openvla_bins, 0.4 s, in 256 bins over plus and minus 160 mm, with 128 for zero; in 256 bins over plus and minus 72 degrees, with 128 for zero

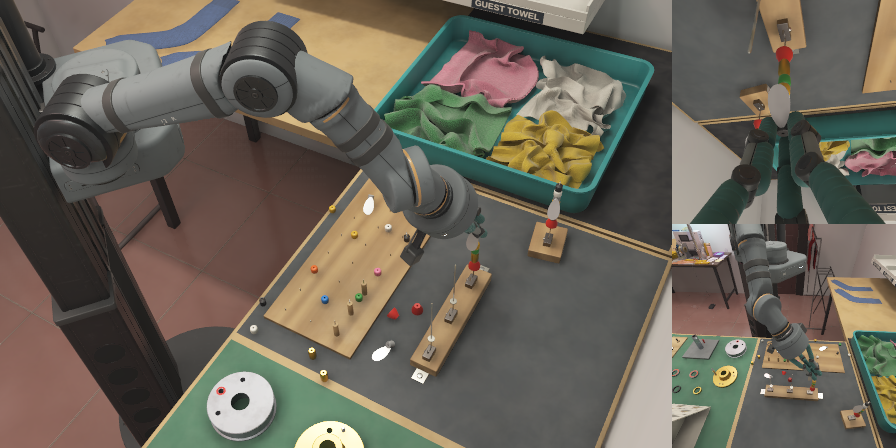R 233 4 1214, 48 21 85, -87 24 43, 13. Base. Camera 1908, -9 -65 -75

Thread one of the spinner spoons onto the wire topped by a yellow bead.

128 131 129 128 128 128 1 128 128 128
